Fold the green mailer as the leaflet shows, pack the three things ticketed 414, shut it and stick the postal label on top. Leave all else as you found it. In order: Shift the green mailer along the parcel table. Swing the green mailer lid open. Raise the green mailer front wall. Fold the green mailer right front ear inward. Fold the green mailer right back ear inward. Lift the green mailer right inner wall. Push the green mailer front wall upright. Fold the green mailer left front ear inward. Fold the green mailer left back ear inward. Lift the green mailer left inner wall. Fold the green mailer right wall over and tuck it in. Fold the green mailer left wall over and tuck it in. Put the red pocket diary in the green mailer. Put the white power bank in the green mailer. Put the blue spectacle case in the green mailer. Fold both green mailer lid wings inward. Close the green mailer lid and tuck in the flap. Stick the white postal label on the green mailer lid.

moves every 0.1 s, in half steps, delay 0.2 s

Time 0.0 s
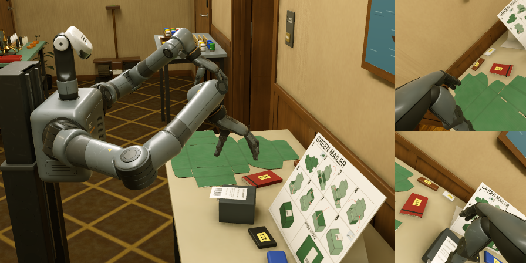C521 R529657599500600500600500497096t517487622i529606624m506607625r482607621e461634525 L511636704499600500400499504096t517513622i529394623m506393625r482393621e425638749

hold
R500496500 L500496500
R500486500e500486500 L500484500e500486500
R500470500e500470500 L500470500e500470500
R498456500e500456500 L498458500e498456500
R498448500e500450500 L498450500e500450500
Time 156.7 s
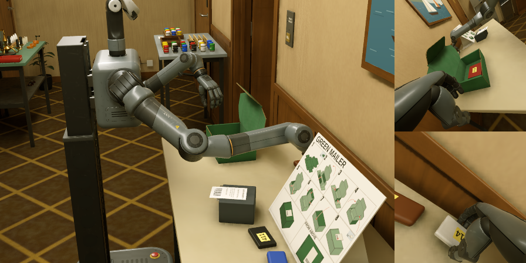C521 R610695621502600500600498503051t517511623i526578625m506578624r485577621e495655610 L512673772509599490439514578042t517482623i526424624m506424625r485424621e418671796

R437454525
R415474533501498503500
R402486539501496503500
R399486542
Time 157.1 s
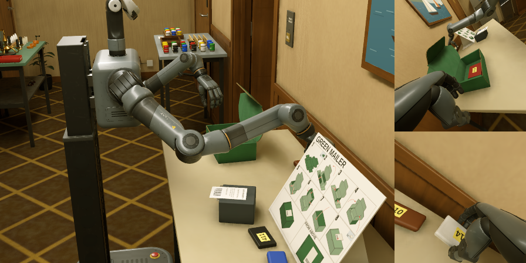C521 R602680624503600500600497503051t517511623i526578625m506578624r485577621e491655604 L512673772509599489439514578042t517482623i526424624m506424625r485424621e418671796

R399488542500496500500
R397488541
R397490541501496503500
R397488541
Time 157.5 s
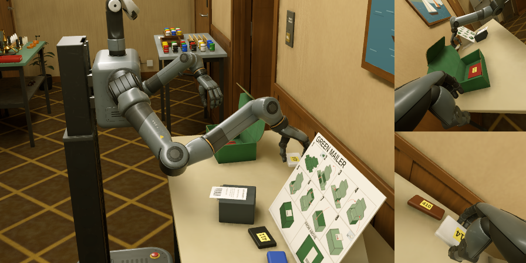C521 R581677633503600500600497505051t517511623i526578625m506578624r485577621e478663598 L512673772509599489439514578042t517482623i526424624m506424625r485424621e418671796

R397488541499496502500
R399488542499496502500
R402490545
R406492548501496503500e466510493
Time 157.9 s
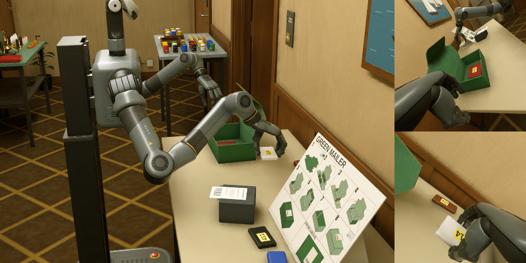C521 R559674642503600500600497508051t517511623i526578625m506578624r485577621e466668594 L512673772509599489439514578042t517482623i526424624m506424625r485424621e418671796

R418494557
R430496565499496502500
R447498577
R461502584501496503500
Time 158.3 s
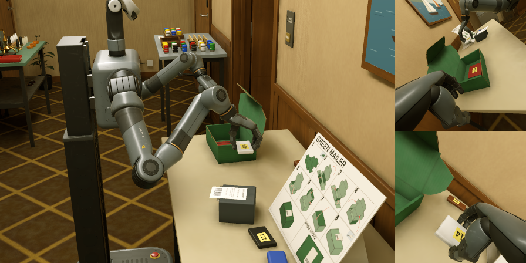C521 R540672652503600500599497510051t517511623i526578625m506578624r485577621e459671593 L512673772509599489439514578042t517482623i526424624m506424625r485424621e418671796

R476506595t500522497m500492498
R489508602500498500500
R496508606500496500500
R497508611
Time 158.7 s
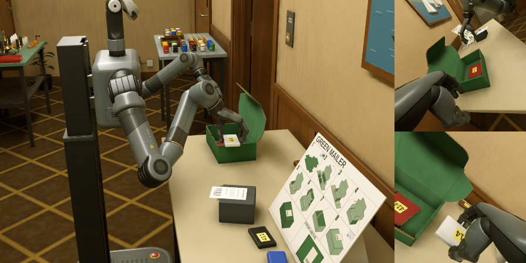C521 R531672670502600500599498512051t517511623i526578625m506578624r485577621e466673600 L512673772509599490439514578042t517482623i526424624m506424625r485424621e418671796

R497508611502496501500
R497508609
R498510607500496500500
R497512602e533490572
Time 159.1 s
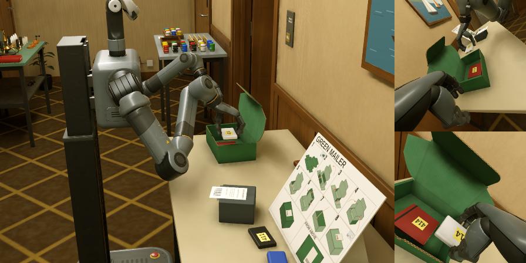C521 R530674693502600500599498514051t516511623i526578625m506578624r485577621e478674617 L512673772509599490439514578042t517482623i526424624m506424625r485424621e418671796

R500526580e519492551
R501542553502498501500
R502558524
R504566506
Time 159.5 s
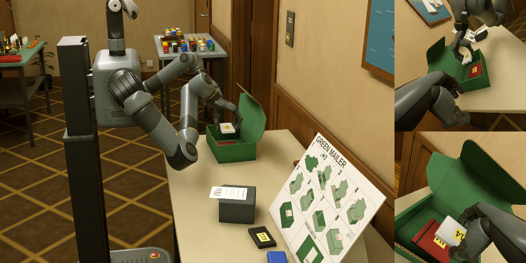C521 R530678714502600500599498516051t516511623i526578625m506578624r485577621e485673632 L512673772509599490439514578042t517482623i526424624m506424625r485424621e418671796

R504570499
R504566499
R503548499
R500526500
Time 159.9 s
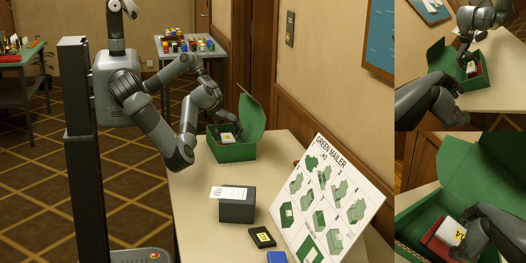C521 R530692718502600500599498517051t516511623i526578625m506578624r485577621e482675631 L512673772509599490439514578042t517482623i526424624m506424625r485424621e418671796

hold
R499504497t501516499i500493500m500494499r500497500
R501504498t500505500i500498500m500498500r500499500
Rt500499500i500501500m500501500r500501500
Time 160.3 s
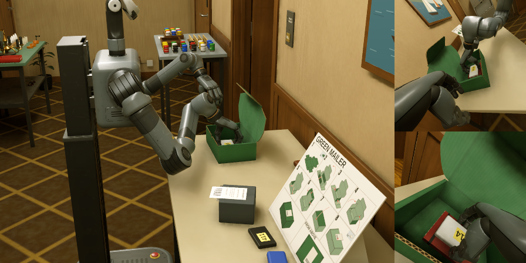C521 R531698718502600501599498517051t516511623i526578625m506578624r485577621e480676630 L512673772509599490439514578042t517482623i526424624m506424625r485424621e418671796

Rt500499500i500501500m500501500r500501500
Rt500499500i500502500m500502500r500502500
Rt500498500i500502500m500502500r500503500
Rt500495500i501506500m500507500r499507500
Rt501493500i501507500m500507500r499508500
hold
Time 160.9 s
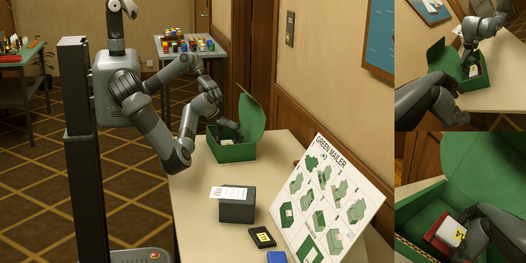C521 R531698718502600501599498517056t516509623i527581625m506581625r484581621e480676630 L512673772509599489439514578042t517482623i526424624m506424625r485424621e418671796

Ri500502500
Rt500501500m500502500
Rt500502500
Rt500503500m500502500
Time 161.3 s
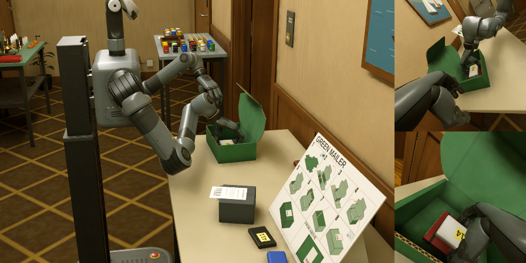C521 R531698718502600501599498517067t517503623i527587625m506586624r484588621e480677630 L512673772509599489439514578042t517482623i526424624m506424625r485424621e418671796

Rm500502501
Rt500502500m500503501
Rt500502500
hold
Rt500500501
Rt500499500
R500498500
R500476500e512494502
R500446500e519490506
R496420499t500501500m500499500e522486516
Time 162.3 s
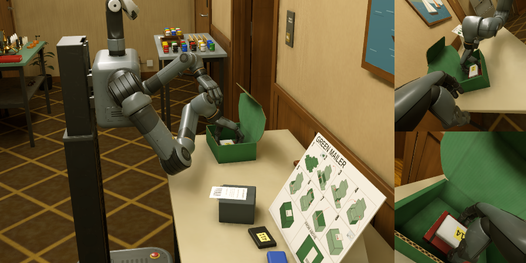C521 R531698718502600500599498517066t517505623i527587625m506589625r484588621e480677630 L512673772509599489439514578042t517482623i526424624m506424625r485424621e418671796

R492412493t500498500i500503500m500502500r500503500e522486516
R496432461498500499500t500496500i500505500m500503500r500505500
R504462425498502499500
R510484400498502499500
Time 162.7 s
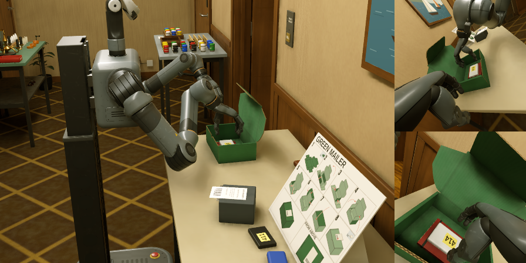C521 R530681716502600501599498517069t517504623i527589625m506590625r484590621e484674632 L512673772509599489439514578042t517482623i526424624m506424625r485424621e418671796

R512492390496502499500
R511496386496502501500
R512496390496504501500e459490415
R512496390
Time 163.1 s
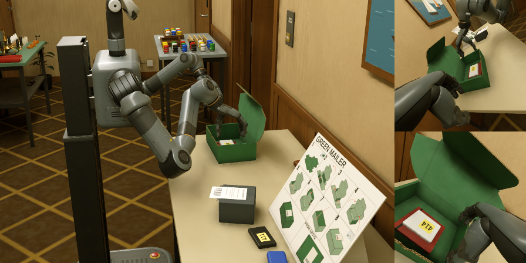C521 R532678694503600499599497515074t517501623i528592625m506592625r483593621e480674618 L512673772509599489439514578042t517482623i526424624m506424625r485424621e418671796

R512496388496502499500
R510496387494502498500
R512494388494504500500
R512494390
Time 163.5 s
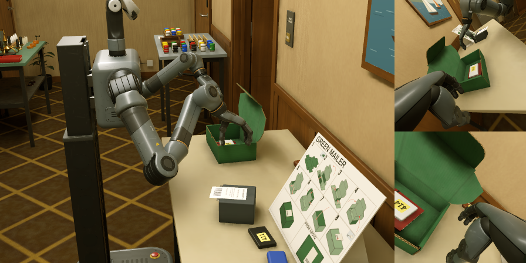C521 R535677670503600496599497514074t517501623i528592625m506592625r483593621e469671601 L512673772509599489439514578042t517482623i526424624m506424625r485424621e418671796

R512496390496502499500
R512496390496502499500
R512496388496504499500
R512496388496504499500
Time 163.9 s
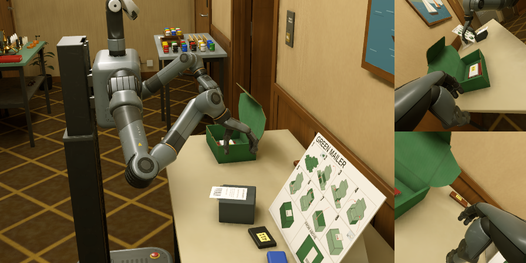C521 R537676646504600494599497512074t517501623i528592625m506592625r483593621e455667588 L512673772509599489439514578042t517482623i526424624m506424625r485424621e418671796

R513496386496504501500
R512494388496504501500
R512494390496502499500
R512496388494502498500
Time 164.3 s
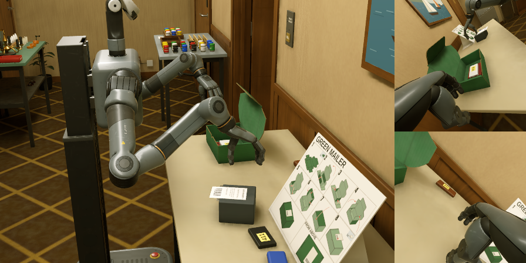C521 R540675622503600491599497510074t517501623i528592625m506592625r483593621e443663582 L512673772509599489439514578042t517482623i526424624m506424625r485424621e418671796

R512496388
R512494388496504499500
R512494388496504499500
R512496390496504499500
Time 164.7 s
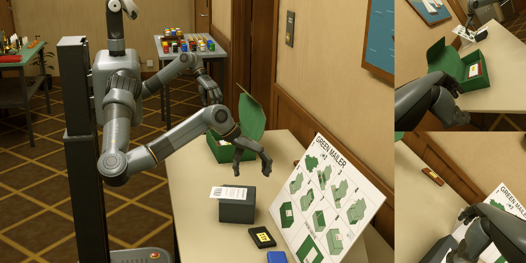C521 R543674597504599489600497509074t517501623i528592625m506592625r483593621e436660579 L512673772509599489439514578042t517482623i526424624m506424625r485424621e418671796

R512496390496504499500
R512496390496502499500
R512494388496502501500
R512494388494504500500
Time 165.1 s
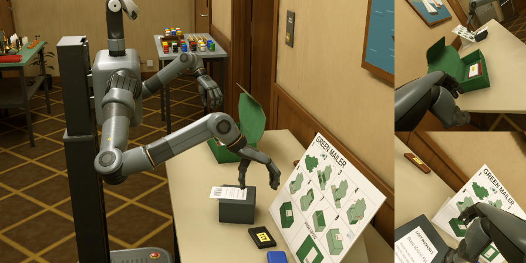C521 R545673573504599487600496506074t517501623i528592625m506592625r483593621e435658577 L512673772509599489439514578042t517482623i526424624m506424625r485424621e418671796

R512496390
R512494390496502499500
R512494390496502499500
R512494390494504498500
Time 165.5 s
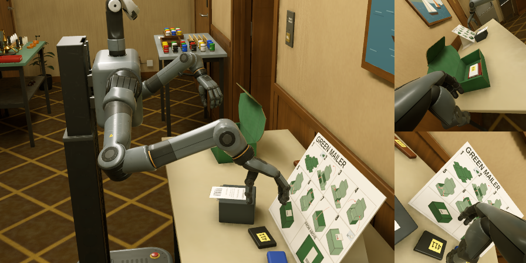C521 R548672549504599484600497504074t517501623i528592625m506592625r483593621e439653575 L512673772509599489439514578042t517482623i526424624m506424625r485424621e418671796

R512496390
R512504403496502499500
R510516419496502499500
R506534443496502499500
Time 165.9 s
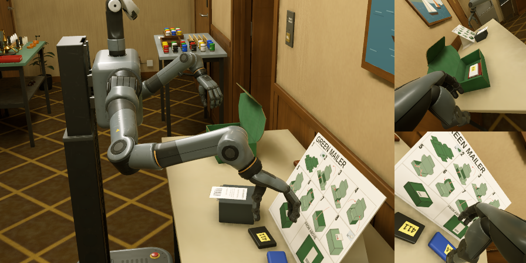C521 R550671525504598481600496503074t517501623i528592625m506592625r483593621e447647572 L512673772509599489439514578042t517482623i526424624m506424625r485424621e418671796

R503550467
R502564488
R501572498
R500574500
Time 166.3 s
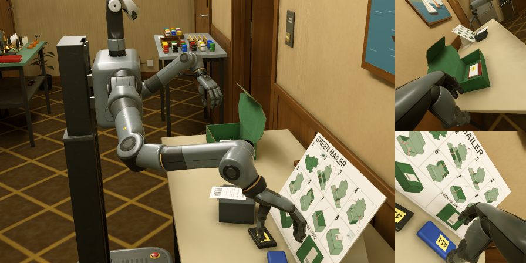C521 R552680514505598480600495502074t517501623i528592625m506592625r483593621e454644572 L512673772509599489439514578042t517482623i526424624m506424625r485424621e418671796

R499570502
R500540500
R499516502
hold
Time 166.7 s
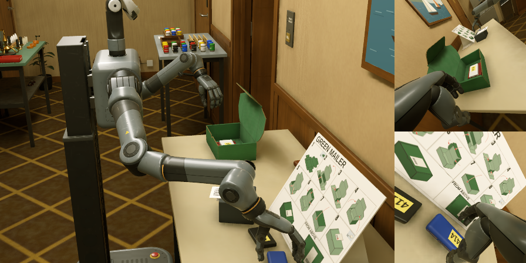C521 R552695514505598480600496502074t517501623i528592625m506592625r483593621e455649575 L512673772509599490439514578042t517482623i526424624m506424625r485424621e418671796

hold
R501516496
R504532495500498500500
R503538497
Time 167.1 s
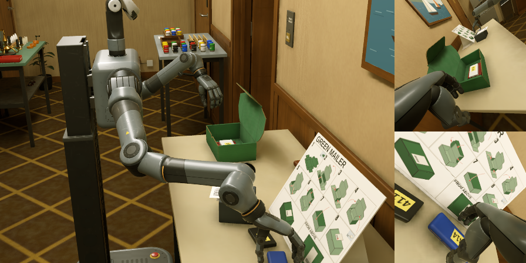C521 R552695514505598480600495502074t517501623i528592625m506592625r483593621e455650575 L512673772509599489439514578042t517482623i526424624m506424625r485424621e418671796

R500532500
R499518502
hold
hold
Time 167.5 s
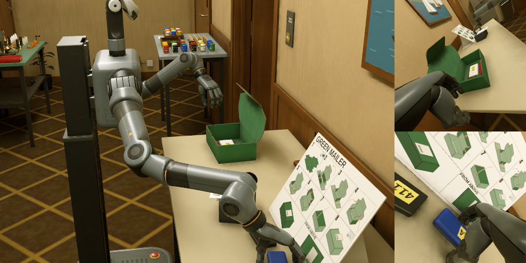C521 R552702514505598480600495503075t516501623i528592625m506592625r483593621e458651577 L512673772509599489439514578042t517482623i526424624m506424625r485424621e418671796

Rt501504501i500498500m500498500r500498500
Rt501507501i500496500m500495500r500495500
Rt501506501i500496500
Rt501505500i500496500m500495500r500495500
R501506498t501504500i500496500m500495500r500495500
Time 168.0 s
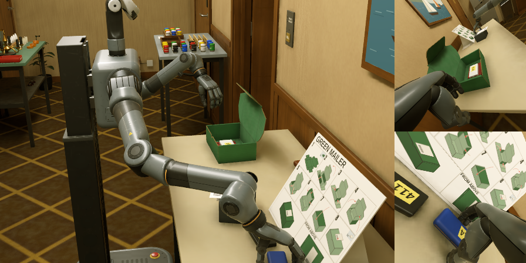C521 R552702514505598480600496503070t516502624i527589625m506589625r484589621e458651577 L512673772509599489439514578042t517482623i526424624m506424625r485424621e418671796

Ri500496500m500495500r500495500
Rt501505500i500495500m500495500r500495500
Rm500494500r500495500
Rt501506500i500495500m500494499r500495500
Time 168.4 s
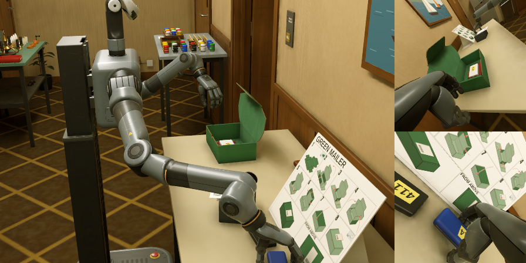C521 R552702514505598480600496503065t516503623i527585625m506583625r484583621e458651577 L512673772509599489439514578042t517482623i526424624m506424625r485424621e418671796

Rt501506500i500495500m500494499r500495500
Rt501506500i500495500m500494500r500495500
Rt501507500i500495500r500495500
Rt501507500i500495500m500495500r500495500
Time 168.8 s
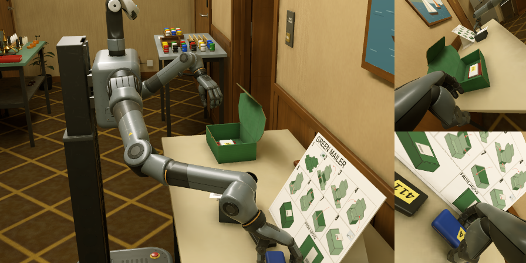C521 R552702514505598480600496503056t516506623i527581625m506576624r485577621e458651577 L512673772509599489439514578042t517482623i526424624m506424625r485424621e418671796

Rt501502501i500495500m500499500r500495500
Ri500495500r500495500
Ri499494500r500499500
Rt501502500i499494500
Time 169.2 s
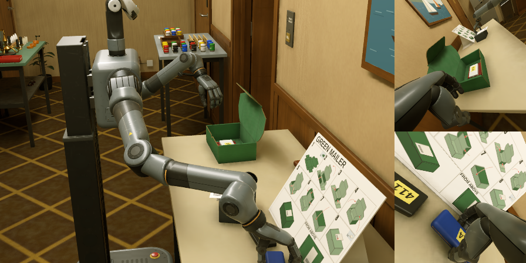C521 R552702514505598480600495503051t516508624i526576625m506573625r485572621e458651577 L512673772509599489439514578042t517482623i526424624m506424625r485424621e418671796

Rt501504500i500498500m500498500r500498499
Rt501512500i500494499m500496499
Rt501520498i499491497m500494498r500497499
R498506499t502522498i499489497m500494498
R500498500t502523497i499489497m500493498
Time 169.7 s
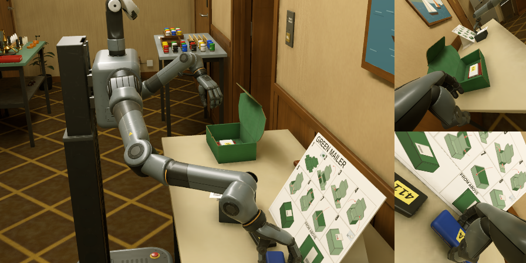C521 R552702514505598480600495503049t516507624i526573625m506572625r485571621e458651577 L512673772509599489439514578042t517482623i526424624m506424625r485424621e418671796

R501488498
R501478498i499488498
R500474500
R499482502
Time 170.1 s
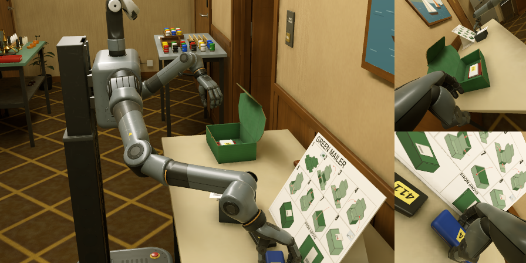C521 R552702513505598480600496503047t516509624i526573624m506572625r485571621e458651577 L512673772509599490439514578042t517482623i526424624m506424625r485424621e418671796

hold
hold
hold
hold
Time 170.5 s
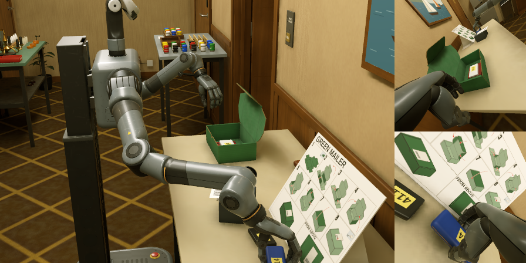C521 R552698514505598480600495503047t516509623i526573625m506572625r485571621e457650576 L512673772509599489439514578042t517482623i526424624m506424625r485424621e418671796

hold
R497500501
hold
hold
hold
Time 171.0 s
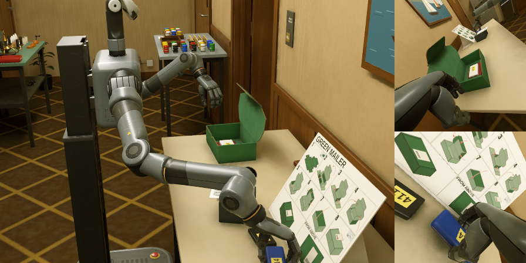C521 R552698514505598480600495503047t516509623i526573625m506572625r485571621e457650576 L512673772509599489439514578042t517482623i526424624m506424625r485424621e418671796

R500458500
R500416500
R501396503e488462479
R499404508
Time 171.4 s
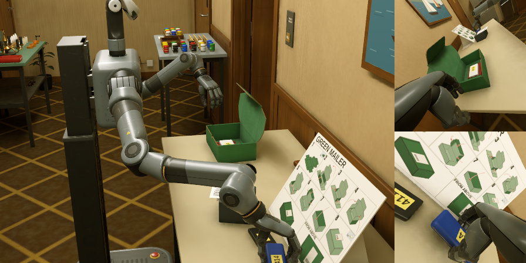C521 R552693513505598480600495503047t516509623i526573625m506572625r485571621e456650575 L512673772509599490439514578042t517482623i526424624m506424625r485424621e418671796

R499420523
R496442543
R492468569
R488486593500498500500
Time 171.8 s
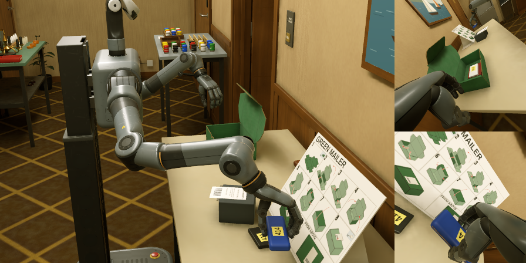C521 R552674517505598480600495503047t516509623i526573625m506572625r485571621e453643572 L512673772509599490439514578042t517482623i526424624m506424625r485424621e418671796

R488498606500496500500
R488502610
R488504610502498501500
R488506610502498501500
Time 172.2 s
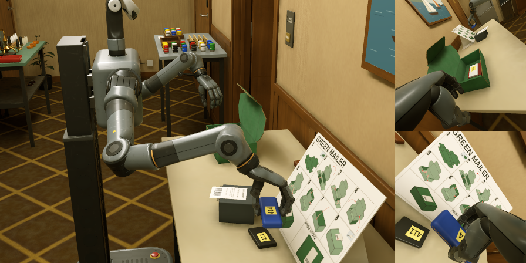C521 R549671537506598479600495504047t516509623i526573625m506572625r485571621e443648572 L512673772509599489439514578042t517482623i526424624m506424625r485424621e418671796

R488504610502496501500
R488504610
R488504610
R489504608500496500500
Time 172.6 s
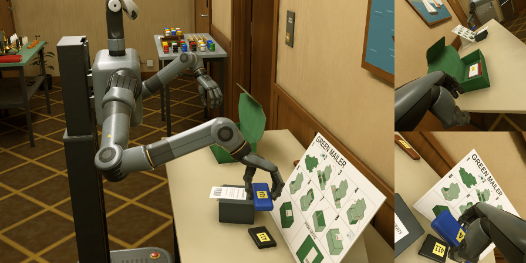C521 R547672560506598479600495506047t516509623i526573625m506572625r485571621e436654575 L512673772509599490439514578042t517482623i526424624m506424625r485424621e418671796

R489504608
R487504607
R486502609502498501500
R489502608502496501500
